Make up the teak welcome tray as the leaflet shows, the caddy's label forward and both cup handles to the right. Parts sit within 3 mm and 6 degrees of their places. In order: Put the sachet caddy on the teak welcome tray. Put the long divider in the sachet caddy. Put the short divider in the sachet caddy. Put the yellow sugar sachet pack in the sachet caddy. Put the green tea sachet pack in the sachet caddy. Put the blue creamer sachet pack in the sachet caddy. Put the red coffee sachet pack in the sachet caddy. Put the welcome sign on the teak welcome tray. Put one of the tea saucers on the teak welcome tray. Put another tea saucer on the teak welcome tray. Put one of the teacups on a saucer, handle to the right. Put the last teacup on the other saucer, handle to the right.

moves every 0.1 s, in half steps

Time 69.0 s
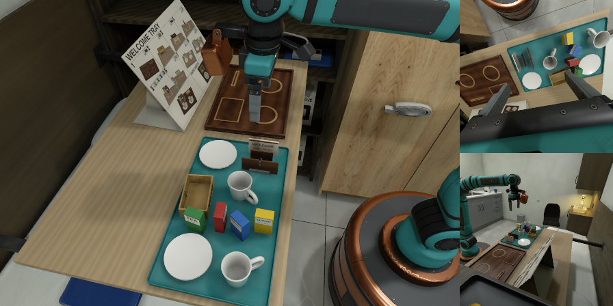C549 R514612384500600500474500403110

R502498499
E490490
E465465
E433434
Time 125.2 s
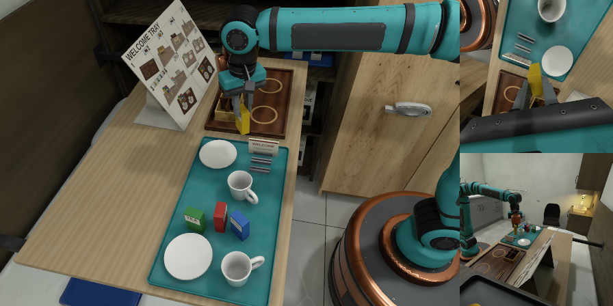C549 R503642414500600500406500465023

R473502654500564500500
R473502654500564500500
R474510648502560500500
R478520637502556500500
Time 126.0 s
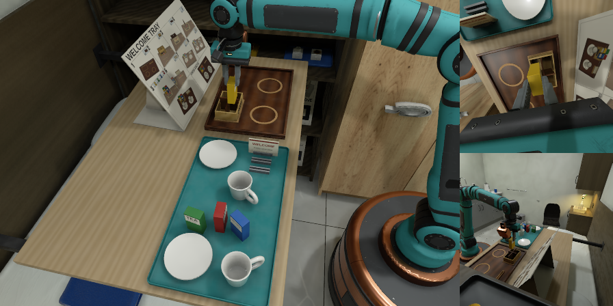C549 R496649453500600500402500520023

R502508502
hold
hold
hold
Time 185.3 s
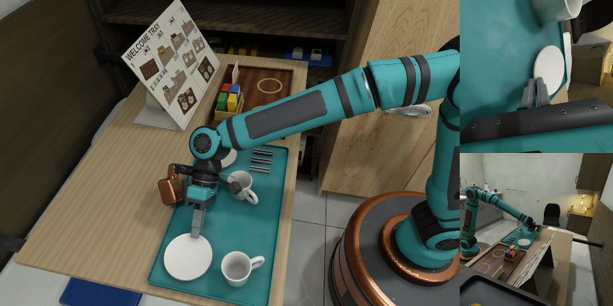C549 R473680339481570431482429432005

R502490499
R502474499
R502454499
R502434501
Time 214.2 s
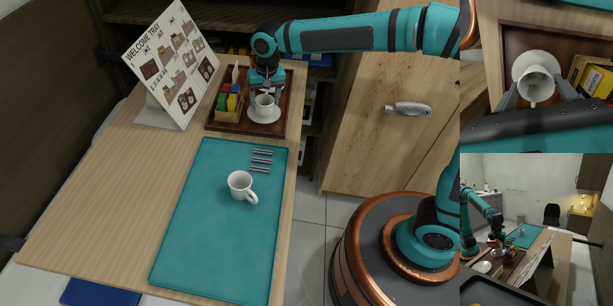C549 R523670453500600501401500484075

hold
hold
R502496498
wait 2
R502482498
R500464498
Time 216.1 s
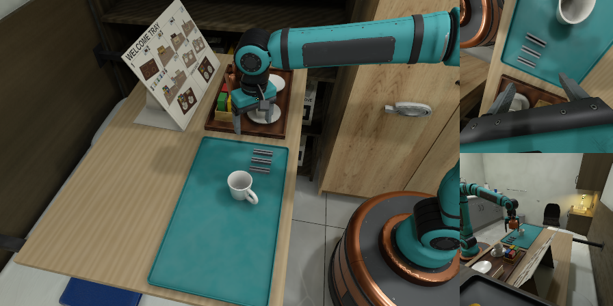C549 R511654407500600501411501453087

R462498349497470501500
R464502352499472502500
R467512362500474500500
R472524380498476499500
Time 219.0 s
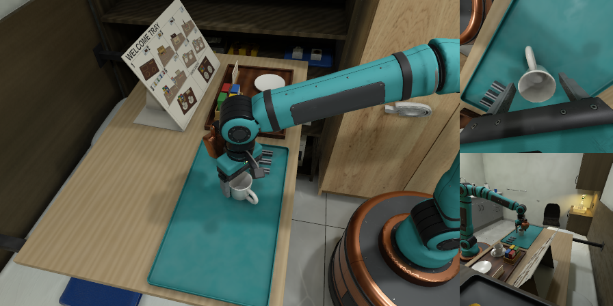C549 R502672373500600500425500434087

hold
hold
R503496500500500500494
hold
R503496500500500500494
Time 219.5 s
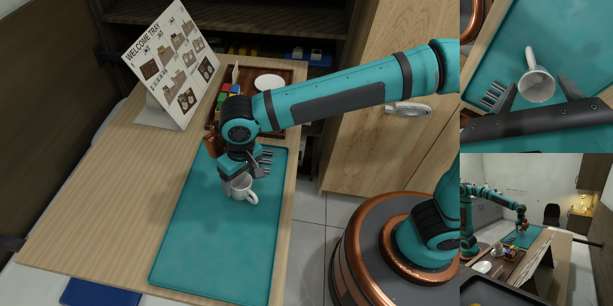C549 R502672373500600500425500434081

hold
R502498501500500500494
hold
R502498501500500500494
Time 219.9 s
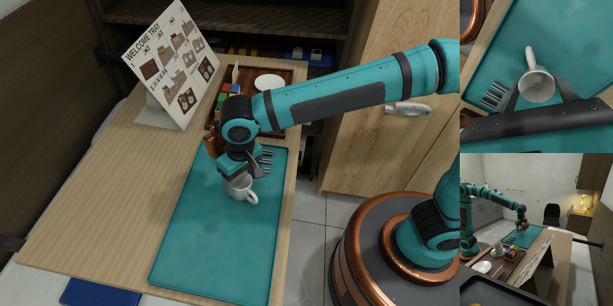C549 R502672373500600500425500434064

hold
R503498500499500502494
hold
hold
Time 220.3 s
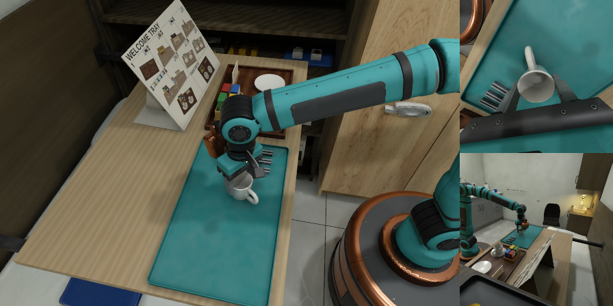C549 R502672373500600500425500434064

hold
R502490501
R502474501500498500500
R507454519500490500500
R513440549500474500500
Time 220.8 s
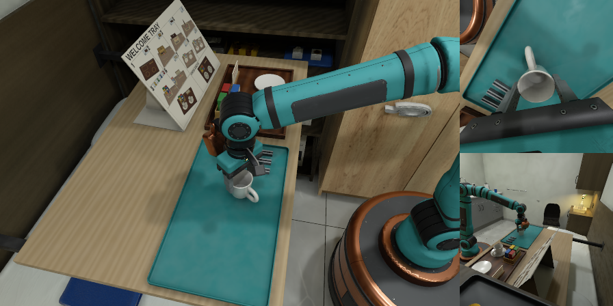C549 R502671373500600500425500434064

R523436585500456500500
R529442617500440500500
R535450638500430500500
R538456647500426500500
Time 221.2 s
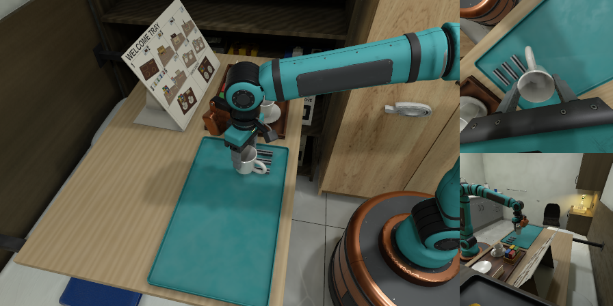C549 R506660389500600499448499415064

R539460649500422500500
R540464651502422499500
R539464651503422501500
R540464651502422500500
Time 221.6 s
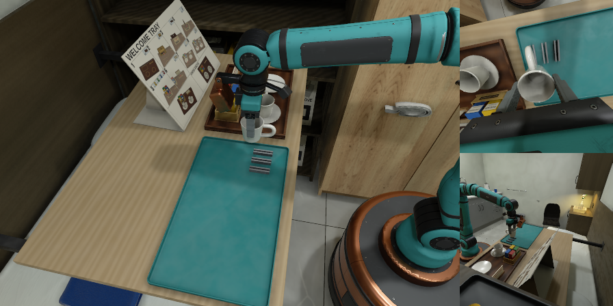C549 R511655411500600499484499401064

R541464651502420500500
R540464652502420500500
R539468651502420500500
R538470653500422500500
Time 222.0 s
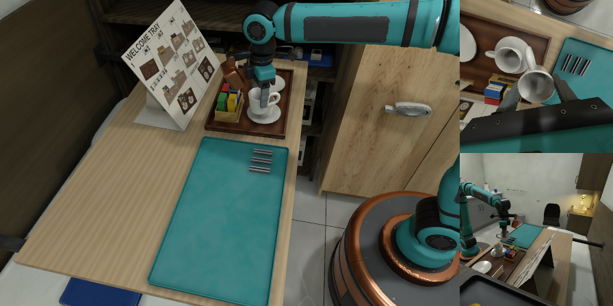C549 R518649438500600500533500406064

R539476652500420500500
R538482654500420500500
R540490653503420499500
R539500655503420500500
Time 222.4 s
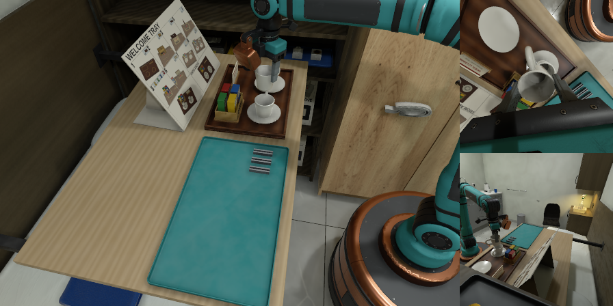C549 R524646463500600499571499430064

R539514650503422500500
R538536646502424499500
R531560626502434499500
R525584597502448499500
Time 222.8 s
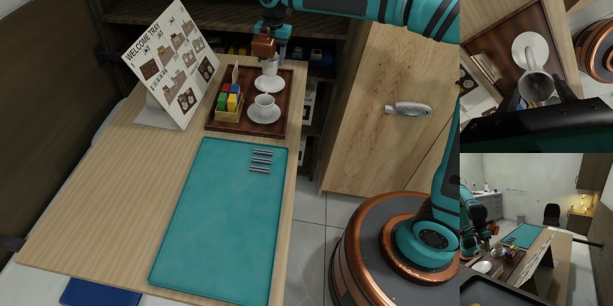C549 R529650484500600499592500461064

R517590562502466499500
R509578533
R505554513
hold
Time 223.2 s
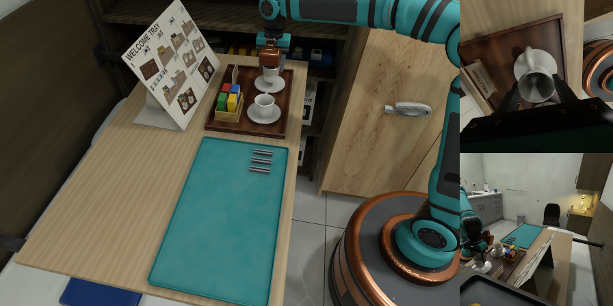C549 R532664495500600500598500479064

R502510498500498500500
hold
hold
hold
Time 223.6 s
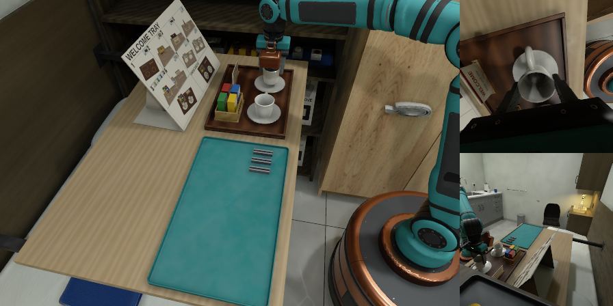C549 R532666495500600500598500480064

hold
hold
R500496498
R499496496
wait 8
R500502498500500502500
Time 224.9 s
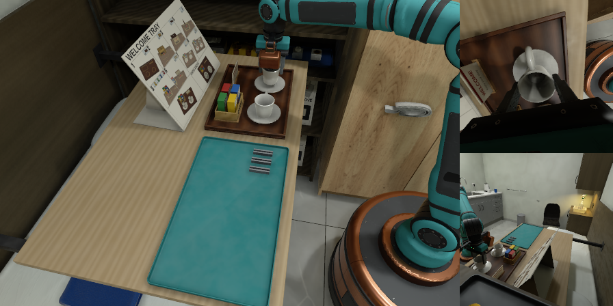C549 R531666495500600500598500480064

R500506498
R500512498
R500512498
R502514498
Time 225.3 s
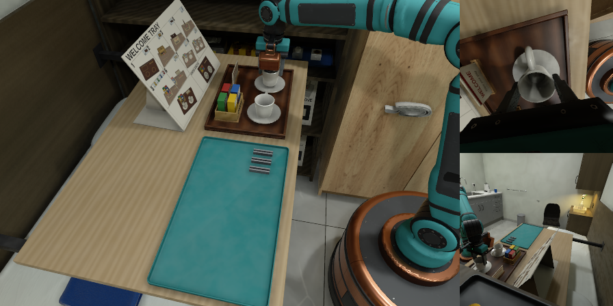C549 R531668495499600500598500480064

R502512498
hold
hold
hold
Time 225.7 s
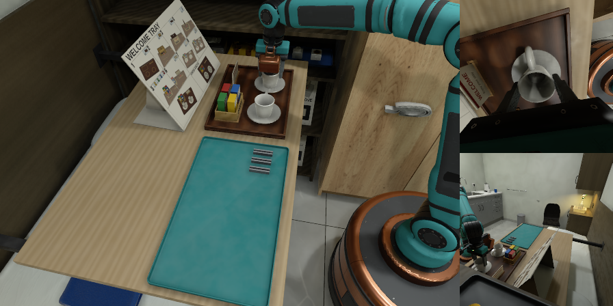C549 R531670495499600500598500480064

hold
R502498498502500500511
hold
hold
hold
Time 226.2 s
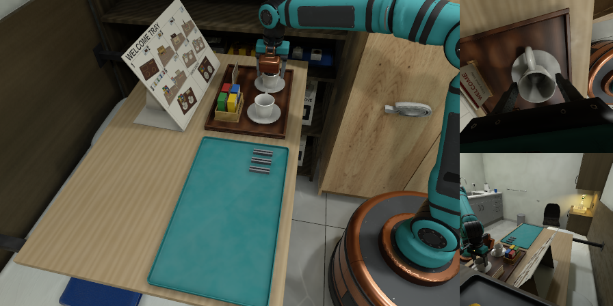C549 R531670495500600500598500480075

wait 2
R500482498
R500464498
R500440498
R499420496
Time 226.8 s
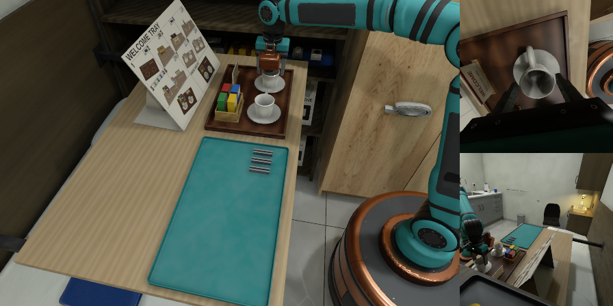C549 R531667495500600500598500480075

R493400483
R484384469500500500535
R471378445
R459382429
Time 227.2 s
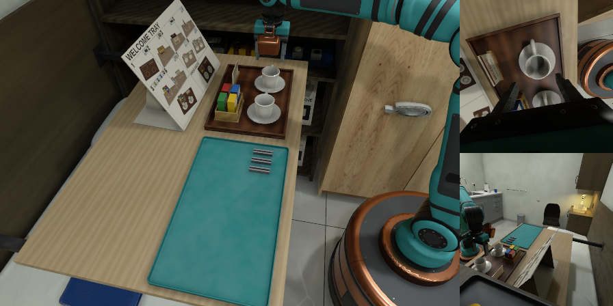C549 R529652492500600500598500480075

R451402416
R451432416
R465474436
R480506463
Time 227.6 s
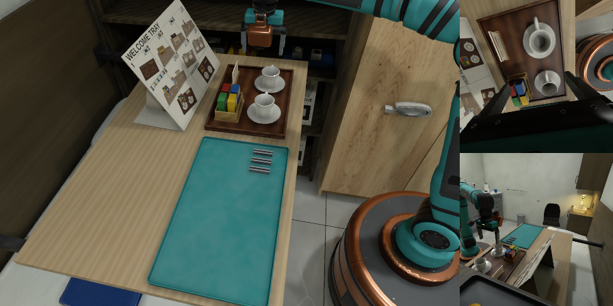C549 R522637480500600501598500480108

R493518485498500500500
R499512494
hold
hold
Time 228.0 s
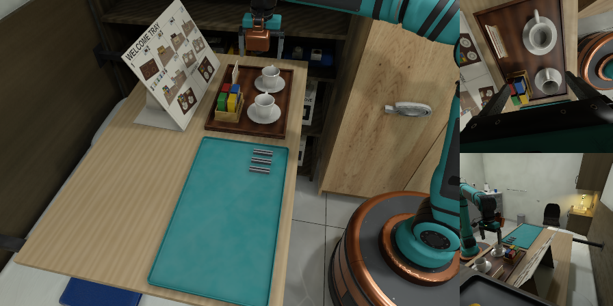C549 R520639477500600500598500480110

hold
hold
hold
hold
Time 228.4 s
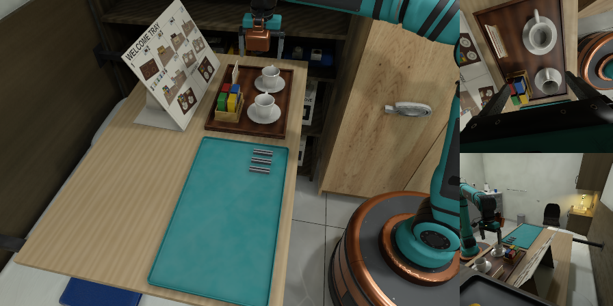C549 R520639477500600500598500480110

hold
hold
hold
hold
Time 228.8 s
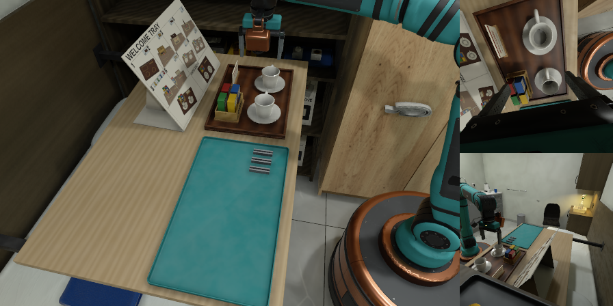C549 R520639477500600500598500480110

done
